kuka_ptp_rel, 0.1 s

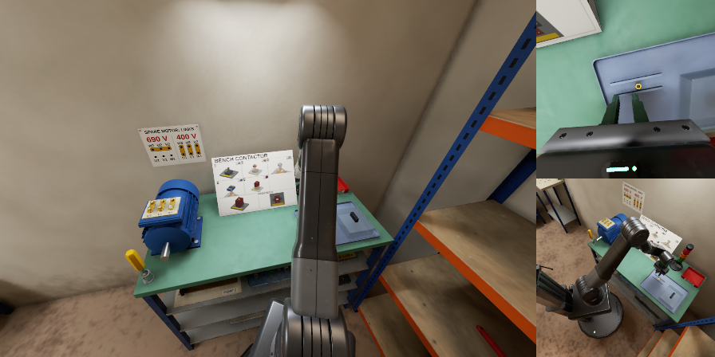R joints -16 50 81 0 49 -12, 594 87 76, 0 0 -100, 46 -89 0, 21. Torso joints 482. Base. Camera -87 34 739, 75 31 -59, 38 -93 0

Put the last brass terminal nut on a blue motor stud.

PTP_REL {A1 0.60, A2 1.38, A3 -0.63, A4 -0.14, A5 -0.67, A6 -2.56}
